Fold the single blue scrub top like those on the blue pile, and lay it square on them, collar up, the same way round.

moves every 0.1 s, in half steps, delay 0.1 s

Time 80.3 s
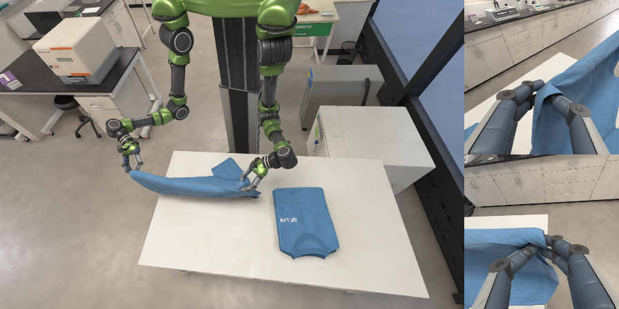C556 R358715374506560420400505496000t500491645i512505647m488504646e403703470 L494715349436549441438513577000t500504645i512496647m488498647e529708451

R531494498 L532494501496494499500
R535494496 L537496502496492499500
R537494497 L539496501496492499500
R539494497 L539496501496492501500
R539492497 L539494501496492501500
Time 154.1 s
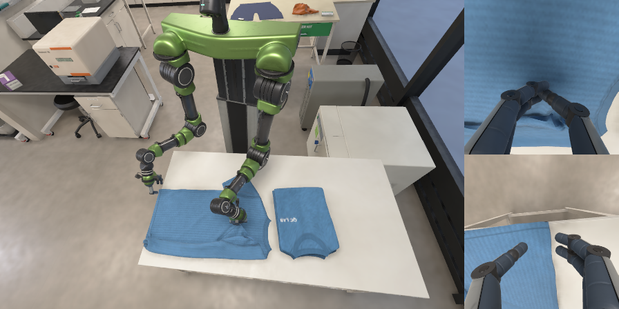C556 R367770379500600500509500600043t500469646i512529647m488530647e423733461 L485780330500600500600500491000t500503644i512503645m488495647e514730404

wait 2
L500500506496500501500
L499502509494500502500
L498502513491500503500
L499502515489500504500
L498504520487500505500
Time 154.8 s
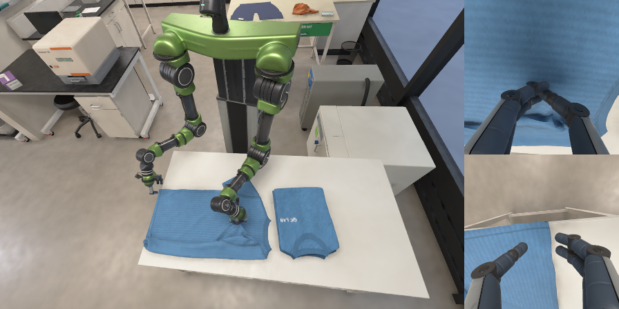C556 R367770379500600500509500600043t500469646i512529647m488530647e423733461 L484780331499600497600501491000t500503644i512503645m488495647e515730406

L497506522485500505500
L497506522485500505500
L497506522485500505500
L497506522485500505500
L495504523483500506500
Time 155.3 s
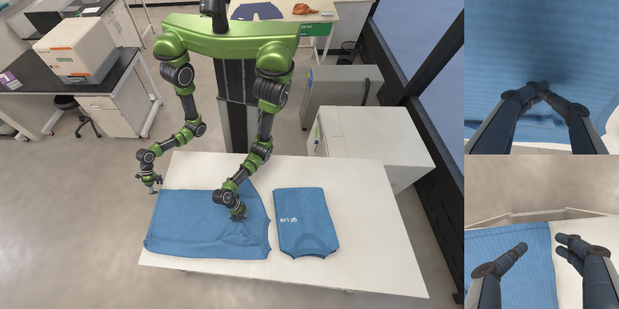C556 R367770379500600500509500600043t500469646i512529647m488530647e423733461 L484781335495599486599504490000t500503644i512503645m488496647e519732413

L498506524483500506500
L497506522483500506500
L497504520486500507500
L498504520487500507500
L497502516491500503500
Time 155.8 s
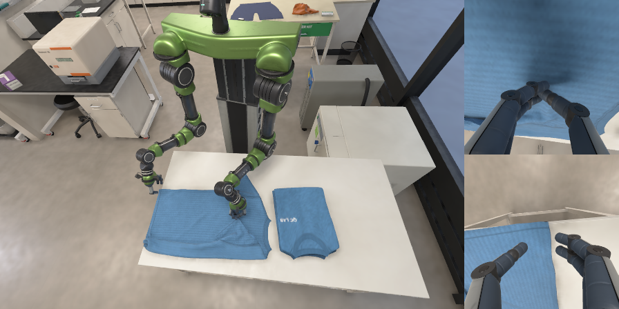C556 R367770379500600500509500600043t500469646i512529647m488530647e423733461 L482782339491596475599507490000t500503644i512503645m488496647e524733421

L498504513492498503500
L499502509494500502500
hold
hold
hold
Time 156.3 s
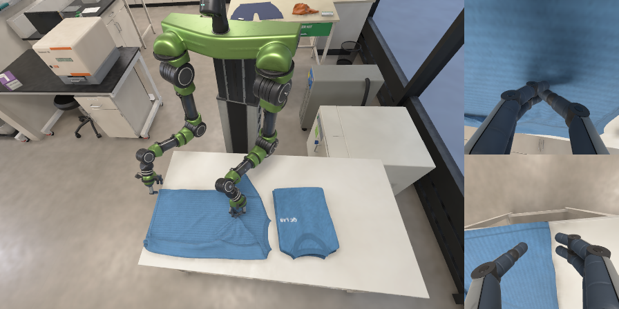C556 R367770379500600500509500600043t500469646i512529647m488530647e423733461 L482783341489595471599508490000t500503644i512503645m488496647e527733424

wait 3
Lt500476483i500516489m500522487
Lt500493494i500499497m500505495
Lt500518500i500481501m500484499
Lt500523502i500475502m500481500
Lt500528503i500472503m500474501
Lm500484501
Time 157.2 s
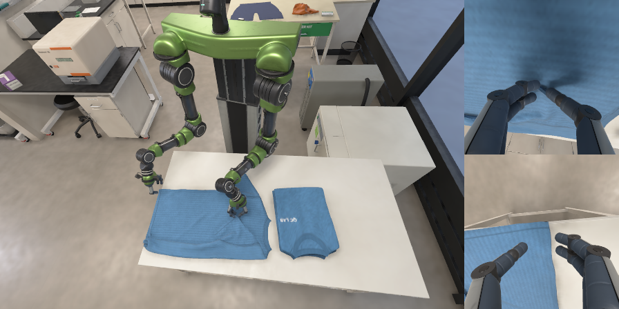C556 R367770379500600500509500600043t500469646i512529647m488530647e423733461 L482783341489595471599508490019t500520645i512485646m488482646e527733424

L501498502t500508500i500490500m500492500
Lt500502500
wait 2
L502498499
hold
L500496500
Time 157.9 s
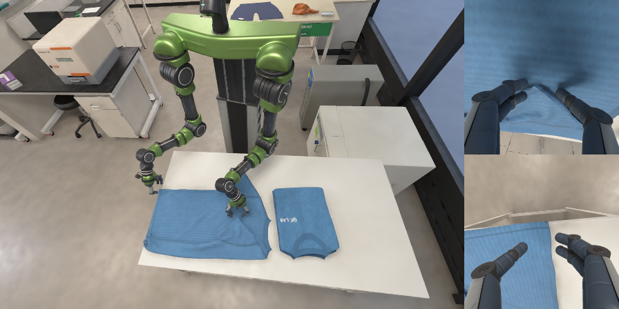C556 R367770379500600500509500600043t500469646i512529647m488530647e423733461 L482783341489595471599508490044t500531646i512471646m488470646e527733424

L501494502
L501492502
hold
hold
hold
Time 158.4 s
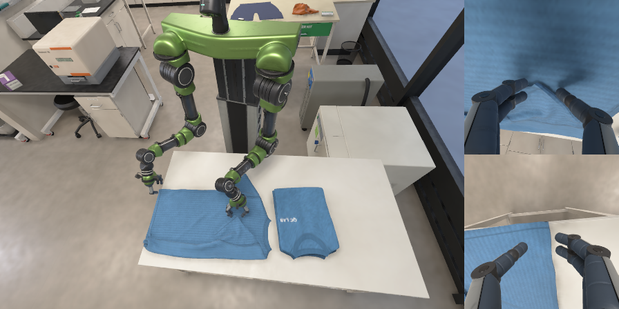C556 R367770379500600500509500600043t500469646i512529647m488530647e423733461 L482782341489595471599508490044t500531646i512471646m488470646e527733424

L502492506498496501500
L503486509495492504500
L503478514492488507500
L503474516491486510500
L507472519491484510500
L507470521489482510500
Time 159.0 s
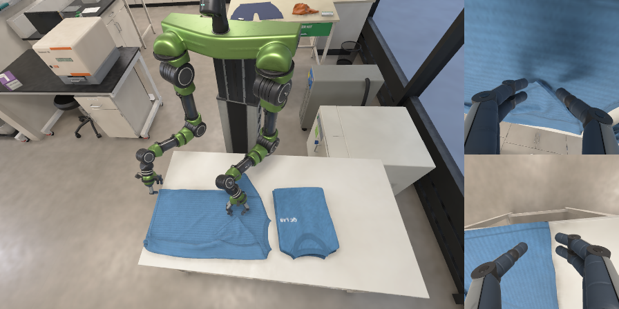C556 R367770379500600500509500600043t500469646i512529647m488530647e423733461 L482778343488593466599511496044t500531646i512471646m488470646e529733426

L507468521489480512500
L510466522488478515500
L512466521487478517500
L514468521487476517500
L515472518488474519500
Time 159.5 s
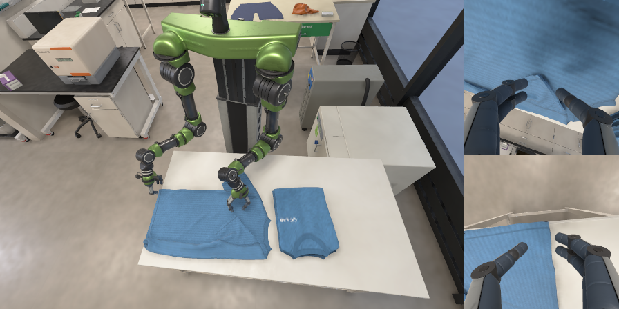C556 R367770379501600500509500600043t500469646i512529647m488530647e423733461 L484772347485588456597522509044t500531646i512471646m488470646e533732431

L515476518488472521500
L513478519490470525500
L514478521493468528500
L510478522496468531500
L509480525497466535500
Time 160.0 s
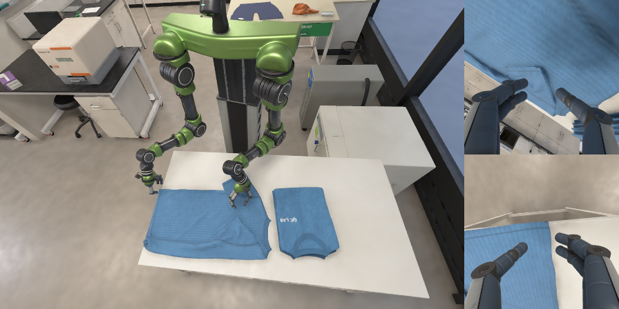C556 R367770379500600500509500600043t500469646i512529647m488530647e423733461 L487767350481582446588539527044t500531646i512471646m488470646e539731437

L507482527500466536500
L506482528503466537500
L504484530506466536500
L502484531508466535500
L501484532510466535500
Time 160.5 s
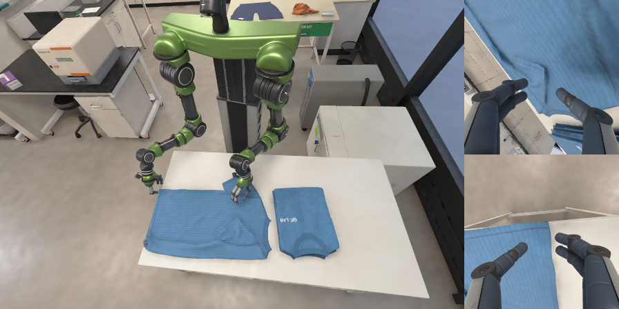C556 R367770379500600500509500600043t500469646i512529647m488530647e423733461 L488763355474577441566559547044t500531646i512471646m488470646e544729444

L501484532510466535500
L501486532512466534500
L501486532514466533500
L501486534515466531500
L501488534517466530500
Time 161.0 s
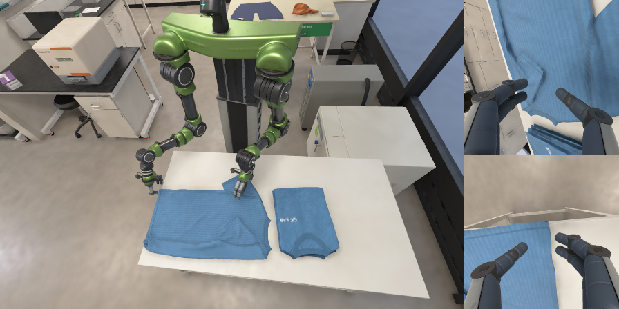C556 R367770379500600500509500600043t500469646i512529647m488530647e423733461 L487760362471575441536566566044t500531646i512471646m488470646e546727451

L503490533516464528500
L503492533518462527500
L508494533519460523500
L510496535520460520500
L515502535521460516500
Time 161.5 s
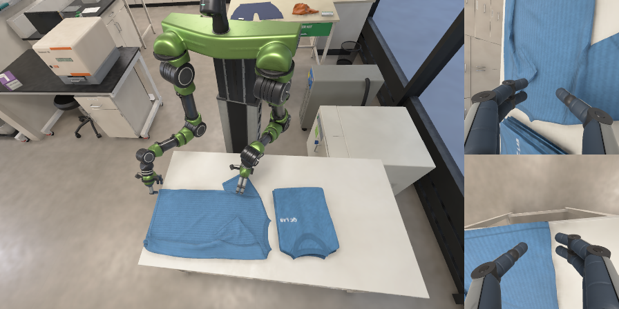C556 R367769379500600500509500600043t500469646i512529647m488530647e423733461 L488758369472577442503561579044t500531646i512471646m488470646e548724457

L516506533520460514500
L512506523513472508500
hold
L504500505503496501500
hold
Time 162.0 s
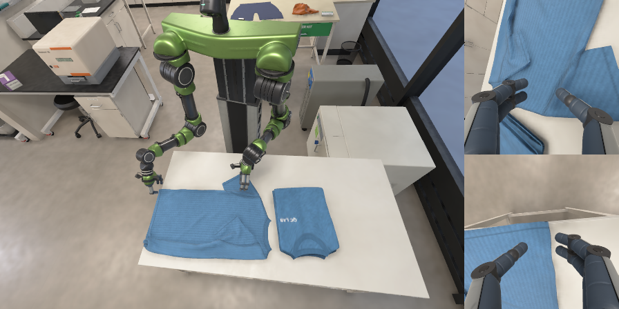C556 R367769379500600500509500600043t500469646i512529647m488530647e423733461 L491759374478581445481552584044t500531646i512471646m488470646e550722462

hold
hold
L510506511504484501500
L521514522511470502500
L528518530517458500500
L531518534518454502500
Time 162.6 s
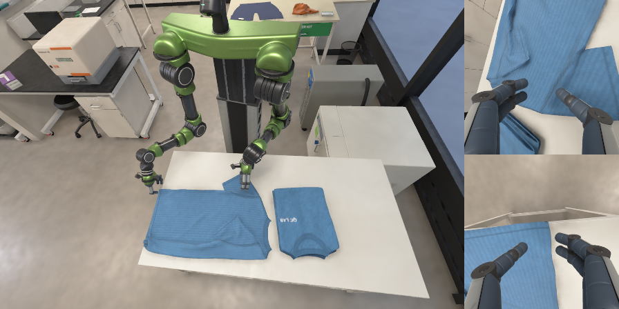C556 R367770379500600500509500600043t500469646i512529647m488530647e423733461 L492760375482582446475549583044t500531646i512471646m488470646e550721463

L528518532518454502500
L527518533516454503500
L523516530516454503500
L521514531516452503500
L517512530514452504500
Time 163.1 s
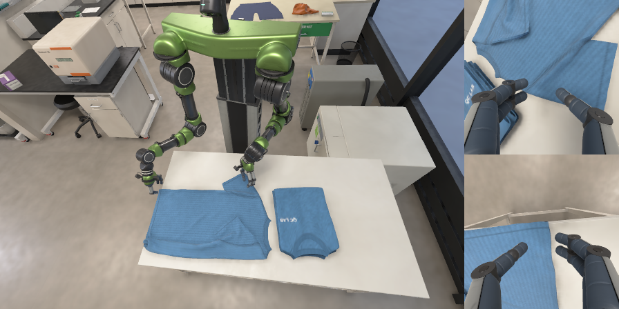C556 R367769379500600500509500600043t500469646i512529647m488530647e423733461 L498764382497588453448539576044t500531646i512471646m488470646e553718468

L515512531515452505500
L511512530513454506500
L511512530513454508500
L506512530513454508500
L504512530513452508500
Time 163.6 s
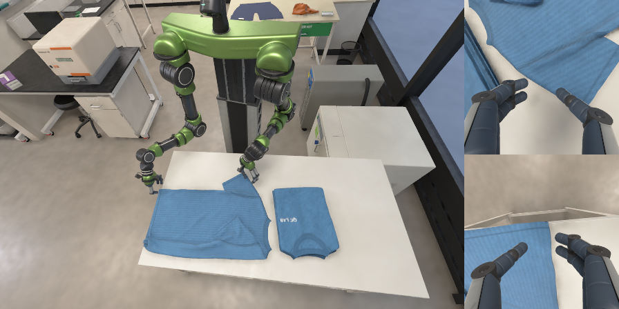C556 R367769379500600500509500600043t500469646i512529647m488530647e423733461 L501767388509593464423529557044t500531646i512471646m488470646e557715471

L501510527513452508500
L499510528512454511500
L497508527512456511500
L492508526513458512500
L492506524512460511500
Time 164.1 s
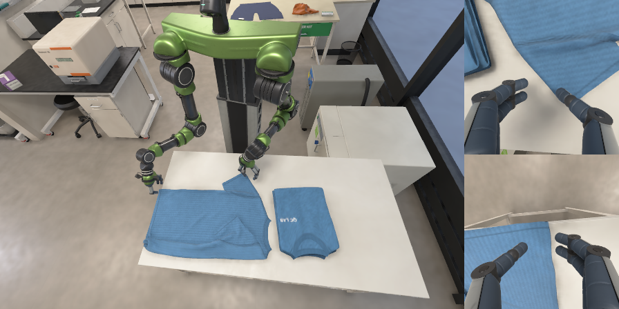C556 R367769379500600500509500600043t500469646i512529647m488530647e423733461 L502769394513597477406519530044t500531646i512471646m488470646e560712473

L489506523510462511500
L490506520510466511500
L488506519510468511500
L488506519510470511500
L487504517510472511500
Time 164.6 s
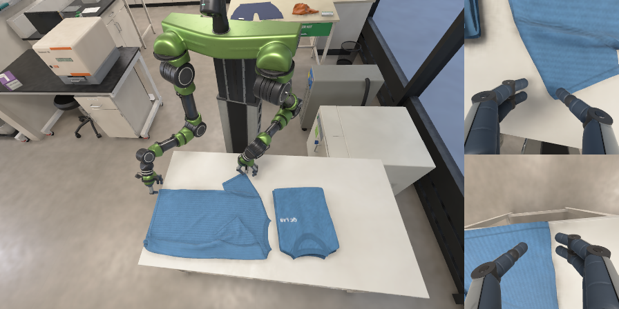C556 R367769379500600500509500600043t500469646i512529647m488530647e423733461 L500771399509599489401510504044t500531646i512471646m488470646e564710473

L488504515508474510500
L489504512508476510500
L489502512507480508500
L489502512507482508500
L491500510507484508500
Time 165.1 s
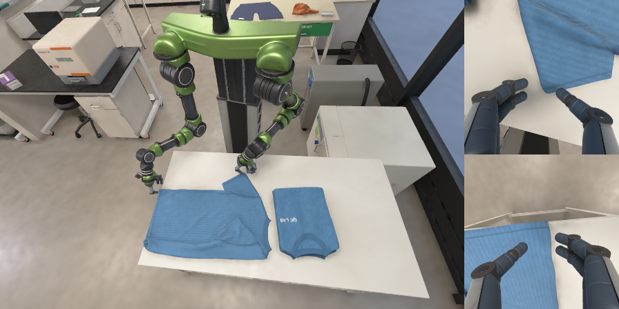C556 R367769379500600500509500600043t500469646i512529647m488530647e423733461 L497772402504600496401503486044t500531646i512471646m488470646e567708473

L493502509506486506500
hold
L497500503501496502500
hold
hold
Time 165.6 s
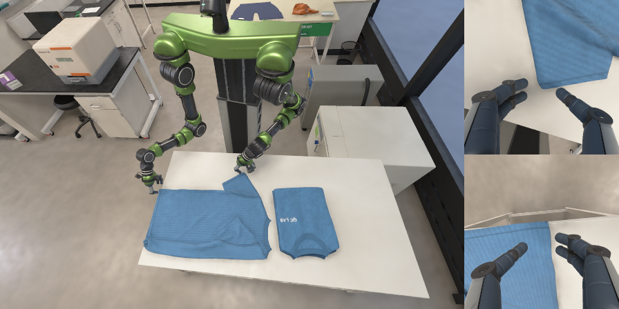C556 R367769379500600500509500600043t500469646i512529647m488530647e423733461 L495772404500600500403500477044t500531646i512471646m488470646e569708472

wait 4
L500502500
hold
hold
hold
R501508502t500505500i500495500m500495500 L500506500t500496500i500504500m500504500
R501518502i500494500m500494500 L500514500t500495500i500505500
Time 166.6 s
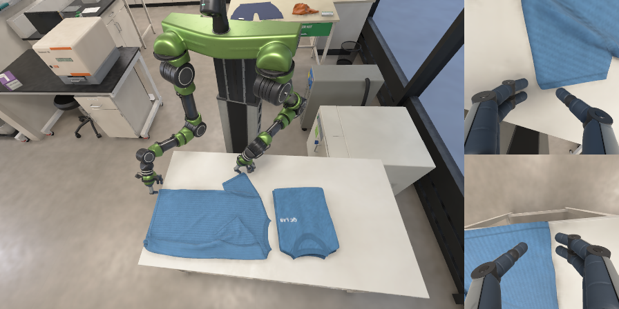C556 R367769379500600500509500600043t500469646i512529647m488530647e423733461 L495772403500600500403500477044t500531646i512471646m488470646e569708472

R501530504t500501500i500499500m500498500 L502524499t500495500m500504500
R501536504t500507498i500494498m500494498 L501530497t500497499i500502500
R501540504t500502500i500499500m500499500 L501534497t500489497i500508498m500508498
R501542504i500499500m500499500 L499534498t500497500i500502500m500501500
R499544503499498503500 L499534498t500492498i500506499m500506499
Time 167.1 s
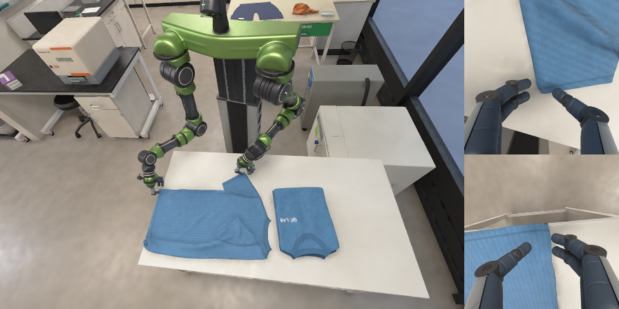C556 R367775380501600500509500600030t500476645i512523646m488523646e424733462 L495777403500600500403500477030t500523644i512477646m488476646e567709472

R501542504 L501534497t500505501i500497501m500498501
R501538504 L501530496t500505501
R501530504 L501526497
R501518502 Lt500502501
hold
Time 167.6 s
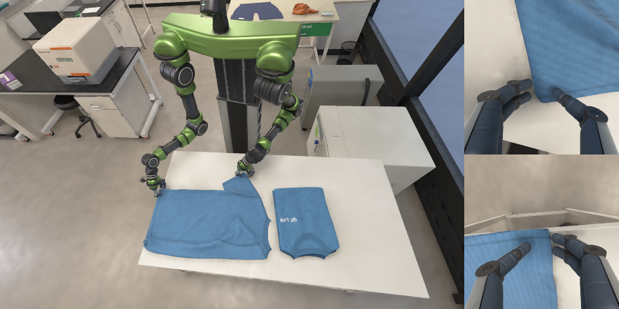C556 R367784380500600500508500600032t500475646i512524647m488524647e425733463 L495784402500600500403500477030t500524645i512477646m488476646e565710472

R500502500
hold
R501500502
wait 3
L501500502
R500502500 L501502502
L501504502
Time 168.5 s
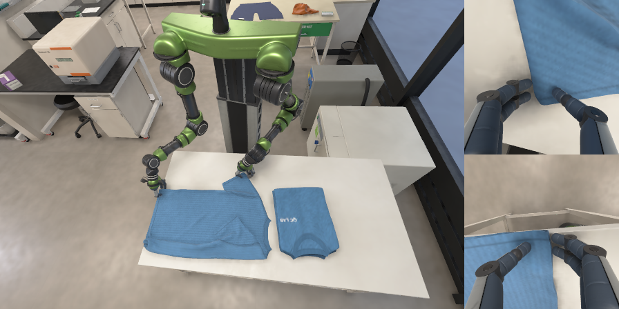C556 R367785380499600500508500600032t500475646i512524647m488524647e425733463 L495785402500600500403500477031t500525646i512476646m488476646e565710472

R500504500 L500504500
R500504500 L500504500
R501506502 L500504500
R501506502 L500504500
R501506502 L500504500
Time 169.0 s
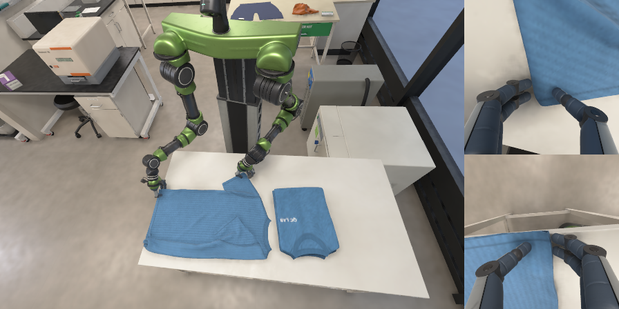C556 R367786380499600500508501600031t500475646i512524647m488524647e425733463 L495786402500600500403500477031t500525646i512476646m488476646e565710472

L500504500
hold
R501504502
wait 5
Rt500505500i500495500m500495500 Lt500495500i500505500m500504500
hold
Rt500505500i500495500m500495500 Li500505500m500504500
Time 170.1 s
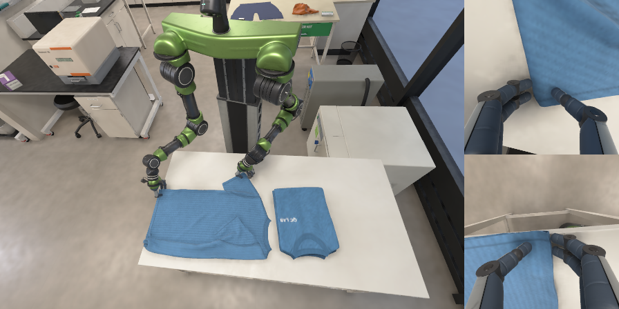C556 R367786380499600499508501600027t500477645i512522647m488522647e425733463 L495786402499600500403499477027t500523645i512478647m488478646e565710472

Rt500505500i500495500m500495500 Lt500496500i500505500m500504500
Rt500504500i500495500m500495500 L501504502t500496500i500505500m500504500
Rt500504500i500495500m500495500 Lt500496500i500505500m500504500
Rt500504500i500495500m500495500 Lt500496500i500505500m500504500
Rt500504500i500495500m500495500 L503502501t500496500i500505500m500504500
